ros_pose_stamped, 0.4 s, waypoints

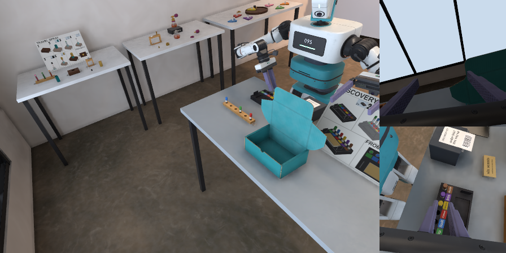R 315 -64 83, -5 44 -90, 99 11 0, 26. L 481 472 308, 97 3 -23, 0 -99 -12, 128. Base. Camera 1302 870 875, -31 -72 -61, -86 49 -14
right_pose: {position: {x: 0.3150, y: -0.0643, z: 0.0831}, orientation: {x: -0.650, y: -0.726, z: -0.152, w: 0.168}}
right_gripper: {position: 0.0256}
left_pose: {position: {x: 0.4805, y: 0.4719, z: 0.3082}, orientation: {x: -0.783, y: 0.037, z: -0.619, w: 0.047}}
left_gripper: {position: 0.1280}
base: {forward: 0.0000, left: 0.0000, turn_left: 0.000}

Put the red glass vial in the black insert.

right_pose: {position: {x: 0.4563, y: -0.0166, z: 0.1195}, orientation: {x: -0.655, y: -0.720, z: -0.155, w: 0.171}}
left_pose: {position: {x: 0.4807, y: 0.4720, z: 0.3080}, orientation: {x: -0.783, y: 0.037, z: -0.619, w: 0.047}}
